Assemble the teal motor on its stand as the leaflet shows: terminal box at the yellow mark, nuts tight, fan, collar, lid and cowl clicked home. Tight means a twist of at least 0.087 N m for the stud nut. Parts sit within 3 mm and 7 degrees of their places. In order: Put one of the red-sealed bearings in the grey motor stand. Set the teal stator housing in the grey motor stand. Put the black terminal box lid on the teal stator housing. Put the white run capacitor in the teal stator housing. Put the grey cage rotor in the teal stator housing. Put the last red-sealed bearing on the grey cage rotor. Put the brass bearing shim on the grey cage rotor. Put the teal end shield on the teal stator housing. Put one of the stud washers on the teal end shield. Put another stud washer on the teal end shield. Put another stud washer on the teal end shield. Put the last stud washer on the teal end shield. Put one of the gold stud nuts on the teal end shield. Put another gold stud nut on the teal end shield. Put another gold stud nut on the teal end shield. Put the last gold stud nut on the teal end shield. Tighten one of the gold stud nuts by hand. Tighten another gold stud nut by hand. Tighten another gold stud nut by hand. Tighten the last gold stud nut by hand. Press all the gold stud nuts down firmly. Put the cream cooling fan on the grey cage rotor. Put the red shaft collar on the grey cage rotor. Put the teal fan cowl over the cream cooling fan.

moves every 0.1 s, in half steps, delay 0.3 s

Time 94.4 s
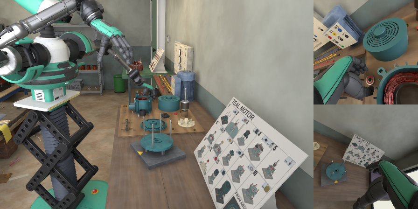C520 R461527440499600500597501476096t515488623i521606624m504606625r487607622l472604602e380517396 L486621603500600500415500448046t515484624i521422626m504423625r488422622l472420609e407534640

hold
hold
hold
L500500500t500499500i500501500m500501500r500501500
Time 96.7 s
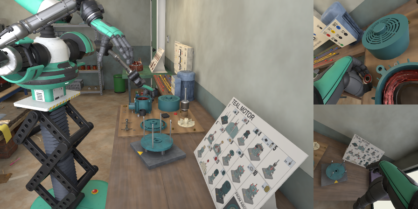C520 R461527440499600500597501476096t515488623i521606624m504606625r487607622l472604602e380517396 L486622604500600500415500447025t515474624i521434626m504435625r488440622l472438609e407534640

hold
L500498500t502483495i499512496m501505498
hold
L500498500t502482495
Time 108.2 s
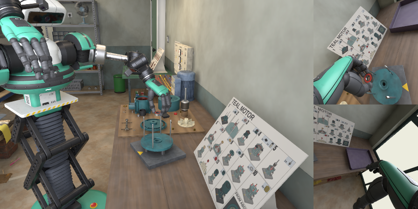C520 R419527390499600500580501440096t515488623i521606624m504606625r487607622l472604602e328517381 L501583459500600498416501554024t515473624i522433626m504436625r488440622l472438609e469545558

L496514498
L492530495502500500500
L494542496
L498548498
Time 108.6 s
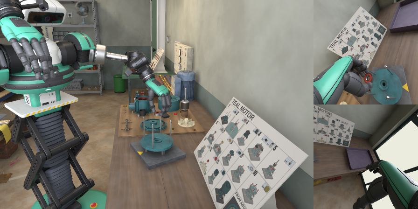C520 R419527390499600501580501440096t515488623i521606624m504606625r487607622l472604602e328517381 L501583459500600498416501554024t515473624i522433626m504436625r488440622l472438609e469545558

L500550500
L498550500
L498548500
L500548502e496510500
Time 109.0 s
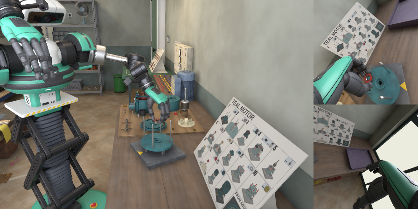C520 R419527390499600501580501440096t515488623i521606624m504606625r487607622l472604602e328517381 L500593458500600499416500554024t515473624i522433626m504436625r488440622l472438609e468548557

L500548502e496510500
L500544500e496512498
L498536500
L500524500
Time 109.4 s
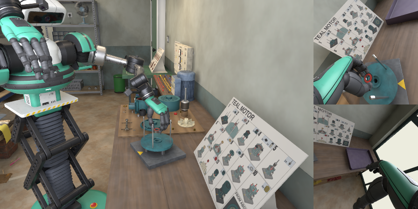C520 R419527390499600500580501440096t515488623i521606624m504606625r487607622l472604602e328517381 L500604458500600499416500554024t515473624i522433626m504436625r488440622l472438609e467551557

L500512500
hold
hold
hold
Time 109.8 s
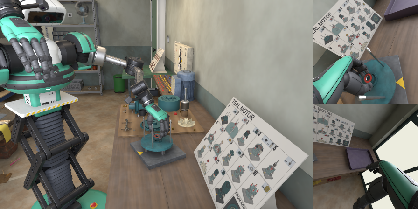C520 R419527390499600501580501440096t515488623i521606624m504606625r487607622l472604602e328517381 L500611458500600499416500554024t515473624i522433626m504436625r488440622l472438609e467554557

L500506500
L498512500498500500500
L498510500
L500502500
hold
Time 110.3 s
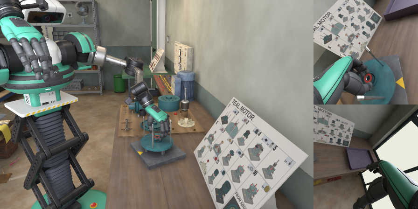C520 R419527390499600501580501440096t515488623i521606624m504606625r487607622l472604602e328517381 L500612458500600499416501554024t515473624i522433626m504436625r488440622l472438609e466554557

hold
L502500500
hold
L502500500
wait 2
Lt501490498i499508498m501503499
Lt500499500i500501500m500501500
Lt500501500i500499500m500499500r500499500l500499500
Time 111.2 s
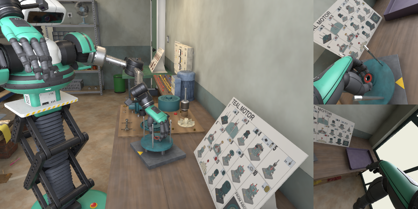C520 R419527390499600501580501440096t515488623i521606624m504606625r487607622l472604602e328517381 L500613458500600498416501554024t515473624i522434625m504436625r488440622l472438609e466555557

Lt500501500i500498500m500498500r500498500l500498500
Lt500501500i500497500m500497500r500497500l500497500
Lt500502500i500497500m500497500r500496500l500496500
Lt500505500i500494500m500493500r500490500l500490500
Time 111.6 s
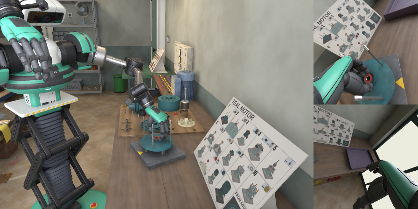C520 R419527390499600501580501440096t515488623i521606624m504606625r487607622l472604602e328517381 L500613458500600498416501554027t515476625i522433626m504435625r488440622l472438609e466555557

Lt500504500i500496500m500492500r500489500l500489500
Lm500491501r500491500
Lm500491501
Lm500491501
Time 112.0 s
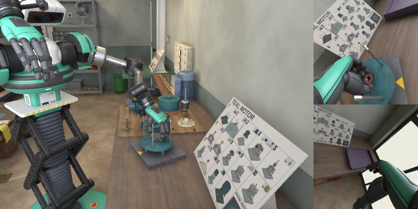C520 R419527390499600501580501440096t515488623i521606624m504606625r487607622l472604602e328517381 L500613458500600499416501554034t515479625i522428626m504432625r487433622l472430609e466555557

hold
Lm500491501
hold
Lt500499500m500491501
hold
Lm500491502
L506490498500500500500
L506474498m500491502
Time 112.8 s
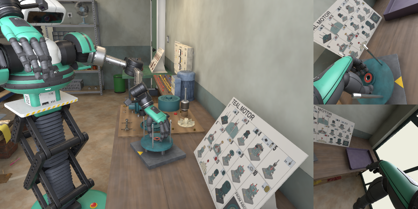C520 R419527390499600500580501440096t515488623i521606624m504606625r487607622l472604602e327517381 L499613459500600499416501553038t515480625i522426626m504428625r487426622l472424609e466555557

L506450498
L508426501
L508414501
L508408501m499496499
L508408505500500500500e510464503
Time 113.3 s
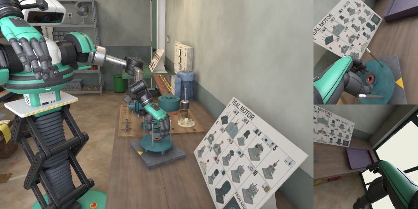C520 R419527390499600501580501440096t515488623i521606624m504606625r487607622l472604602e327517381 L499608458500600499416501554039t515479625i522426626m505424626r487426622l472424609e467553557

L499412510502504502500m499503499
L494432532502512504500m500505500
L486466565502524506500m500506500
L482496589503532508500
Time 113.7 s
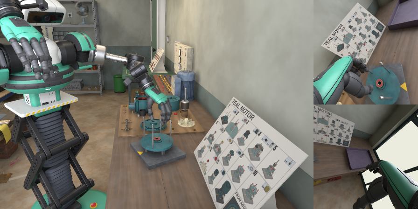C520 R419527390499600501580501440096t515488623i521606624m504606625r487607622l472604602e328517381 L500589459501600498416501554041t515479625i522426626m504420626r487426622l472424609e468547558

L482510595503534510500
L482516595503534510500
L482518593505534510500
L480516593505534510500
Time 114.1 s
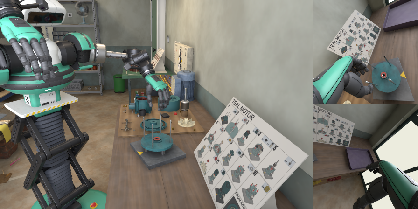C520 R419527390499600501580501440096t515488623i521606624m504606625r487607622l472604602e328517381 L498580471497600500425497566038t515479625i522426626m504426626r487426622l472424609e465541571

L480516593505534508500
L480518593507534509500
L482518593507534509500
L482520593507534509500
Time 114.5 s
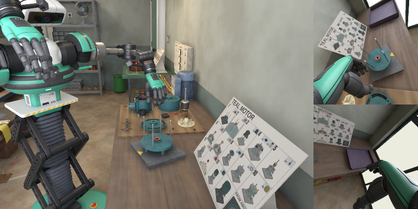C520 R419527390499600501580501440096t515488623i521606624m504606625r487607622l472604602e328517381 L493583491491599505445490583038t515479625i522426626m504427626r487426622l472424609e455535589

L482518593508536507500
L480518593510536507500
L480518593510534507500
L480518593510534505500
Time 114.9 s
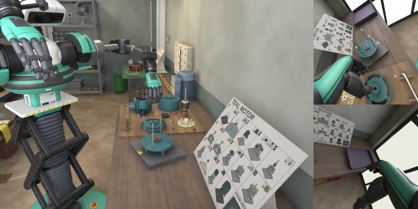C520 R419527390499600501580501440096t515488623i521606624m504606625r487607622l472604602e328517381 L489587512488598513469484594038t515479625i522426626m504427626r487426622l472424609e444528599

L480520595510534505500e465488520
L480520593510534505500e465488518
L480518591510534503500e467484514
L478518591512532503500
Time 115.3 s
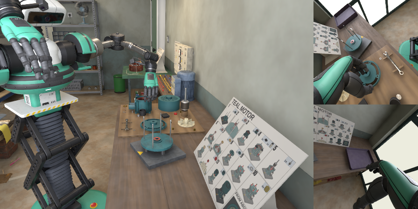C520 R419527390499600501580501440096t515488623i521606624m504606625r487607622l472604602e328517381 L485591532489597522495477597038t515479625i522426626m504427626r487426622l472424609e435522604

L480514589510532503500
L483514577508528501500
L486512557508520501500
L492506536506512500500
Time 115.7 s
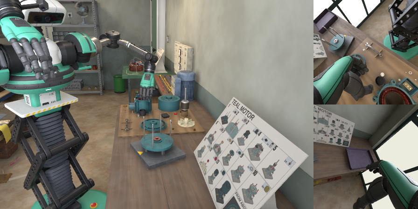C520 R419527390499600501580501440096t515488623i521606624m504606625r487607622l472604602e328517381 L480595553494595531519470594038t515479625i522426626m504427626r487426622l472424609e428519608

L497502514502506500500
hold
hold
L500508500t500503500i499498500m500498500r500498500l500498500
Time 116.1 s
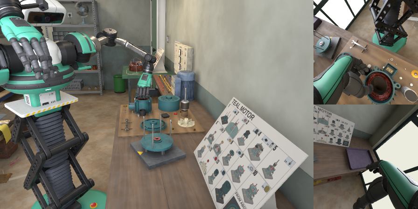C520 R419527390499600500580501440096t515488623i521606624m504606625r487607622l472604602e328517381 L477597566499593536534466588038t515479625i522426626m504427626r487426622l472424609e423516609

L500518500500502500500t500508500i499493500m500492500r500492500l501494500
L500524498t500513500i500487500m500487500r500487500l500487500
L500528498500502500500t500512500m500488500r500488500l501490500
L500530498
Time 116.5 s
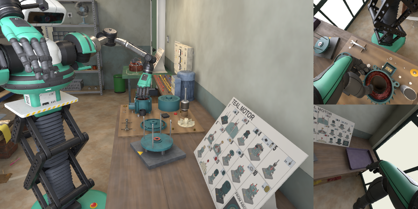C520 R419527390499600501580501440096t515488623i521606624m504606625r487607622l472604602e328517381 L477598566500593537535466587039t515480625i521426626m504426626r487426622l472424609e423516609

L500530498500502500500l500499500
L500530500l500499500
L500530500l500498500
L500530500l500499500
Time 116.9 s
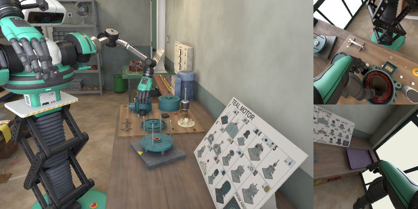C520 R419527390499600500580501440096t515488623i521606624m504606625r487607622l472604602e328517381 L478604566500593537536466587064t515493625i521414626m504413626r487413622l473412609e426517608

L500530500
L500526500
L498520500
L498514500
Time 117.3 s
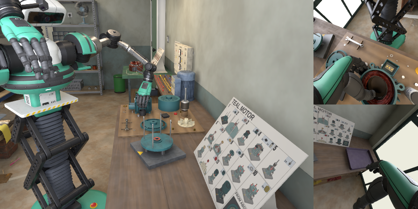C520 R419527390499600500580501440096t515488623i521606624m504606625r487607622l472604602e328517381 L478611566500593537537466586066t515494625i521413626m504413626r487412622l473410609e429519607

L500510500
Li499499500
L502506500
Lm500499500
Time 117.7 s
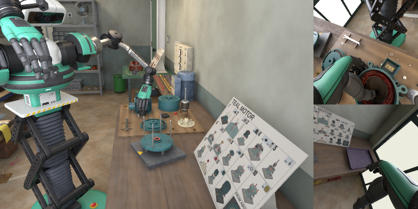C520 R419527390499600500580501440096t515488623i521606624m504606625r487607622l472604602e328517381 L477615566500593537537466586066t515494625i522413626m504413626r487412622l473410609e430520607

L502506502
Lt500498500i499502500m500502500r500503500l500502500
Lt500496500i499504500m500505500r500505500l500504500
Ll500504500
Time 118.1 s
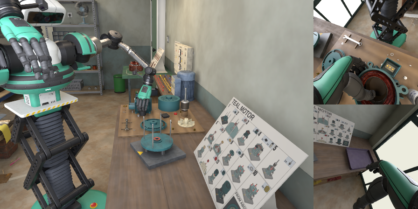C520 R419527390499600501580501440096t515488623i521606624m504606625r487607622l472604602e328517381 L477616566500593536537467587065t515494625i522414626m504414625r487412622l473410609e430520607

Lt500496500i499504500m500505500r500505500l500504500
Lt500496500i499505500m500505500r500505500l500505500
Lt500496500m500505500r500505500
Lt500496500i499505500m500505500r500505500l500504500
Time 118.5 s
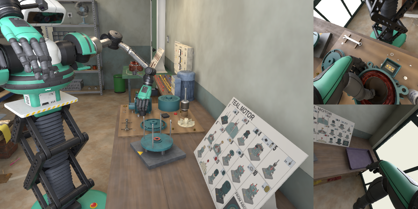C520 R419527390499600501580501440096t515488623i521606624m504606625r487607622l472604602e328517381 L477616566500593536537467587059t515491625i522416626m504419625r487417622l473415609e431520607

Lt500496500m500505500r500505500l500504500
Lt500496500i499505500m500502500r500505500l500504500
Lt500496500m500499500r500505500l500504500
Lt500496500i499505500m500499500r500505500l500504500
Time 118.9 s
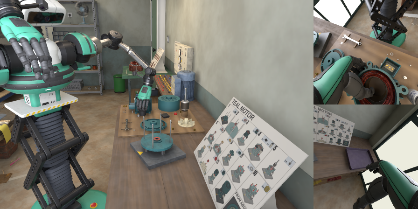C520 R419527390499600501580501440096t515488623i521606624m504606625r487607622l472604602e328517381 L477616566500593536538466586051t515486625i522418626m504424625r487423622l473420609e431520606

Lt500495500i499505500r500505500l500504500
Lt500495500i499506500r500506500l500504500
Lt500495500i499506500r500501500l500505500
Lt500495500i500506500l500505500
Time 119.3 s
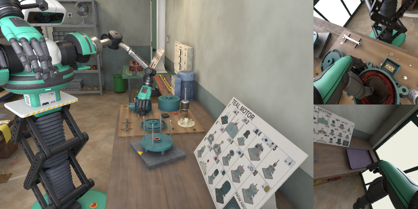C520 R419527390499600501580501440096t515488623i521606624m504606625r487607622l472604602e328517381 L477617566500593537538466586045t515482625i522421626m504423625r488427622l473425609e431520606

Lt500495500i500507500r500500499l500505500
Lt500495500i500507500l500505500
Lt500495500i500502500l500505500
Lt500495500i500501499l500505500
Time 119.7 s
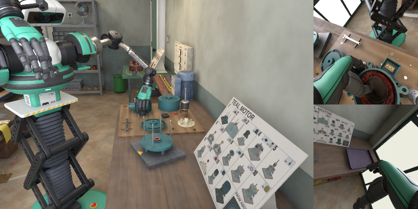C520 R419527390499600501580501440096t515488623i521606624m504606625r487607622l472604602e328517381 L477616566500593537538466586035t515476625i521428626m504423625r488427622l473431609e431520606

Lt500499500i500506499m500501500l500498500
Lt501484495i499515497m500505499r500502500
Lt503469486i499523493m500510497r500505499
Lt505459478i499529489m500512496r500507499
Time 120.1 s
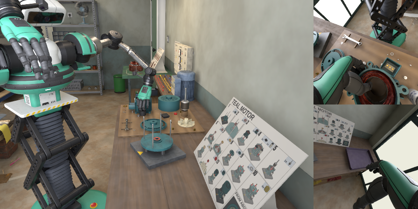C520 R419527390499600501580501440096t515488623i521606624m504606625r487607622l472604602e328517381 L477616566500593537537466586031t516471625i521429626m504423625r488427622l473437609e431520606

Lt503462480m501512496r500507498
L502498502
L500488502t501464481
L500478500i498528489
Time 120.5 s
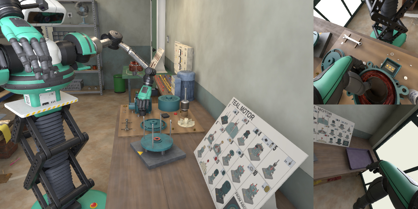C520 R419527390499600501580501440096t515488623i521606624m504606625r487607622l472604602e328517381 L477617566500593536537467587023t518467623i522431626m503426625r488428621l473433609e431520606

L502460500
L500444498
L498440496t503462480i496525491m501511497r499506499
L497436492
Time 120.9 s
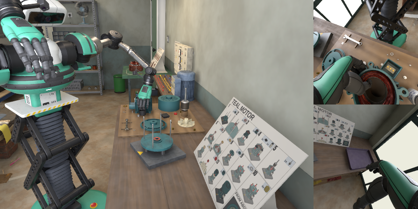C520 R420527390499600500580501440096t515488623i521606624m504606625r487607622l472604602e328517381 L478615566500594535537467587023t518467624i523432626m504426625r489426621l473433609e430520607

L498454494
hold
hold
hold
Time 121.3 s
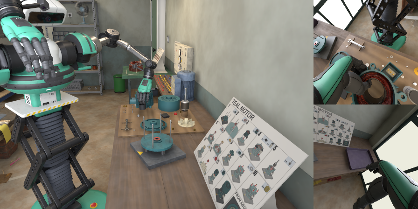C520 R420527390499600500580501440096t515488623i521606624m504606625r487607622l472604602e328517381 L478604566500594535537468587023t516467624i522433626m503426625r488425622l473433609e426517608

L499482484504498498500
L502476470504494498500
L505470452504492498500
L508468440502492496500
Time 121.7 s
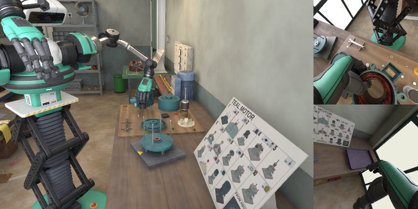C520 R420527390499600500580501440096t515488623i521606624m504606625r487607622l472604602e328517381 L478604566500594535537468587023t515467624i521433626m503426625r488424622l473433609e426517608

L511462427502488496500
L514460417502486496500
L514456407502486496500
L514454405502484496500
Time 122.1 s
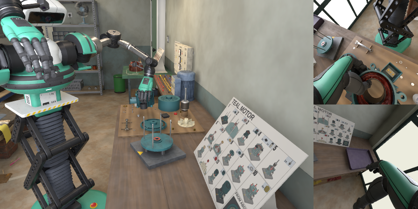C520 R420527390499600500580501440096t515488623i521606624m504606625r487607622l472604602e328517381 L480600555499594534531468589023t515467624i521433626m503425625r488424622l473433609e429518607

L514452405502484494500
L514454405502484494500
L514454405500484496500
L514454405500484496500
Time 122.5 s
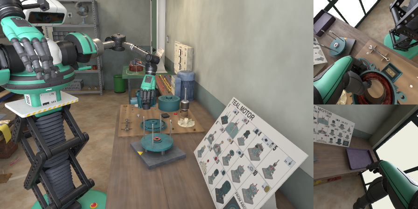C520 R420527390499600500580501440096t515488623i521606624m504606625r487607622l472604602e328517381 L484593536497594533520468593023t516467624i521433626m503425625r488424622l473433609e438523603

L514452405502484494500
L514452405502484494500e556526442
L514452405500484496500e555524431
L514452405500484496500e551520429
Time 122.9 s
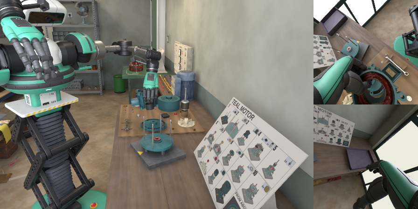C520 R420527390499600500580501440096t515488623i521606624m504606625r487607622l472604602e328517381 L487586515495595531507469595023t516466624i521432626m503425625r488424622l473433609e449531595

L512456409502486496500
L514456413502486494500
L511458423502488496500
L508464436502490496500
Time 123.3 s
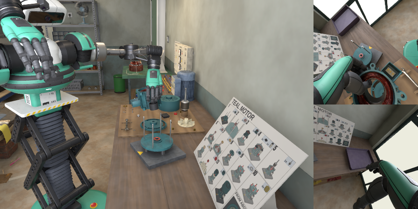C520 R420527390499600500580501440096t515488623i521606624m504606625r487607622l472604602e328517381 L491578494494596529494471595023t516466624i521432626m503425625r488424622l473433609e460536581

L505470452502492496500
L502476468
L499480484504498500500
hold
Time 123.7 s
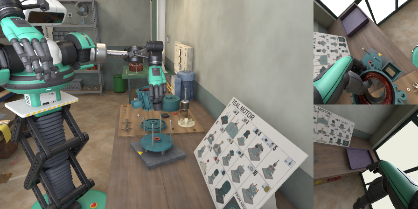C520 R420527390499600501580501440096t515488623i521606624m504606625r487607622l472604602e328517381 L494573479494596528485472595023t516466624i521432626m503425625r488425622l473433609e467538566

hold
hold
L496488500
hold
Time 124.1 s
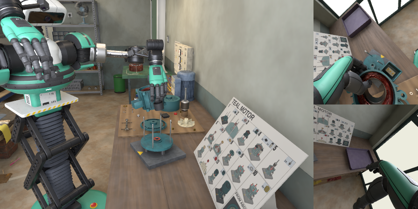C520 R420527390499600501580501440096t515488623i521606624m504606625r487607622l472604602e328517381 L495571476494596528483471594023t516466624i521432626m503425625r488425622l473433609e469538562

L492486499
hold
hold
L496486500506500502500
hold
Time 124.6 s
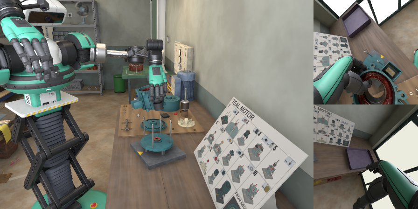C520 R420527390499600501580501440096t515488623i521606624m504606625r487607622l472604602e328517381 L494571476494596528483471594023t516466624i521432626m503425625r488425622l473433609e469538562

L498488498504500500500
L501488484
L506488466
L513486449
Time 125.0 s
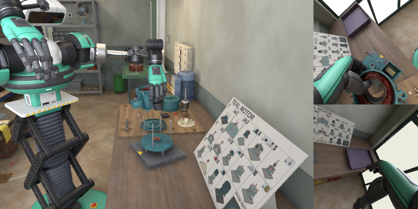C520 R420527390499600501580501440096t515488623i521606624m504606625r487607622l472604602e328517381 L494571476494596529483470594023t517466624i521432626m503425625r488425622l473433609e469538562

L516486439504502500500
L516486435
L518486437
L516486439
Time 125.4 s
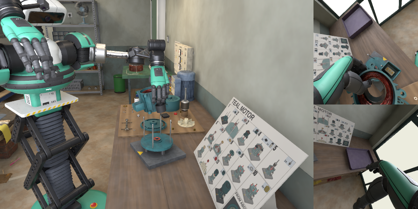C520 R420527390499600500580501440096t515488623i521606624m504606625r487607622l472604602e328517381 L497571468494596529484470594019t517465624i521431626m504432623r488425622l473433609e470539555

L516486441502502500500e498486434
L511494457e497488456
L503506478e495498480
L498502494504500500500e496500494
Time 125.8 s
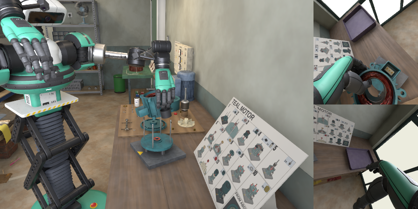C520 R420527390499600500580501440096t515488623i521606624m504606625r487607622l472604602e328517381 L501571454494595529485470594019t517465623i520431626m504432623r488425622l473433609e472538540

Le496498496
L496486502
hold
hold
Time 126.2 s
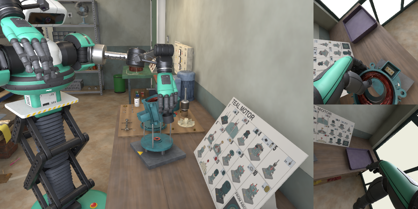C520 R420527390499600501580501440096t515488623i521606624m504606625r487607622l472604602e328517381 L503574449494596529485470594019t517465623i520431626m504432623r488425622l473433609e472538534

L496488500504500502500
L498486500504500506500
L498484500503500508500
L496484502504500506500
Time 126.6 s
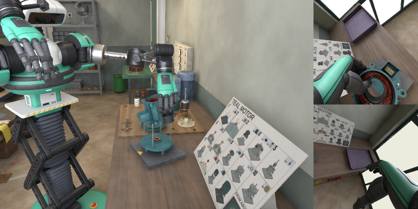C520 R420527390499600501580501440096t515488623i521606624m504606625r487607622l472604602e328517381 L503574449494595529485470594019t517465623i520431626m504432623r488425622l473433609e472538533

L496490502504500506500
L496496502
L496504502
L498510502504500502500
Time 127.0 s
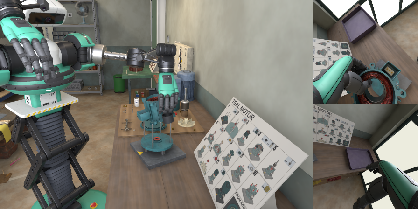C520 R420527390499600501580501440096t515488623i521606624m504606625r487607622l472604602e328517381 L503574449490595529487469594019t517465623i520431626m504432623r488425622l473433609e471538532

L496506500
Lt504465480i500528489
hold
L498490502
